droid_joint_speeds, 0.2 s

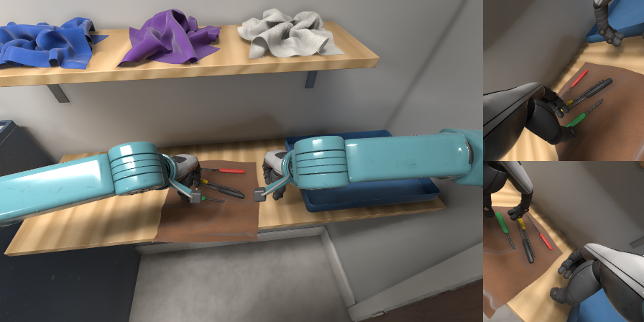R joints 85 41 -90 129 38 -86 85, 459 -119 68, 0 0 -100, 100 8 0, 30, tips 15 24 124, 21 69 125, 4 70 125. L joints 76 35 -82 118 37 -78 67, 490 77 47, 0 1 -100, -96 28 0, 29, tips 15 -24 124, 21 -69 125, 4 -69 125. Torso joints 257. Base. Camera 167 -9 490, 67 -8 -74, -12 -99 0

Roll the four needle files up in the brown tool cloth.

[0.00, 0.00, 0.00, 0.00, 0.00, 0.00, 0.00, 0.69, 0.000, 0.000, 0.000, 0.000, 0.000, 0.000, 0.000, 0.000, 0.000, -0.07, -0.12, -0.05, -0.14, -0.12, 0.10, -0.05, 0.69, 0.000, 0.000, 0.000, 0.000, 0.000, 0.000, 0.000, 0.000, 0.000, 0.000, 0.000, 0.000, 0.00]
